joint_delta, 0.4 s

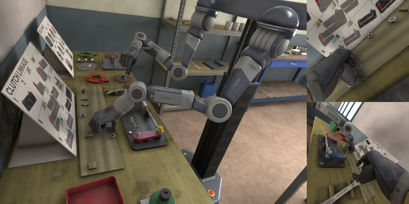R joints -14 22 55 98 49 -107 -75, 470 -204 129, 27 38 -88, 52 71 47, 14, tips 15 26 124, 16 67 125, 7 44 74, -10 40 66, -21 39 59. L joints 9 39 -39 58 11 -52 19, 645 89 -4, 5 -1 -100, -99 15 -5, 14, tips 17 -26 106, 17 -66 108, 6 -43 74, -10 -40 66, -21 -39 60. Torso joints 659. Base. Camera 741 694 527, -38 -77 -51, -92 36 15

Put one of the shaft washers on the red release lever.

R500500500500500500500501t500500500i500500500m500500500r500500500l500500500 L500499500498499504500494t500496500i501507500m500500500r499500500l500500500 B500500500
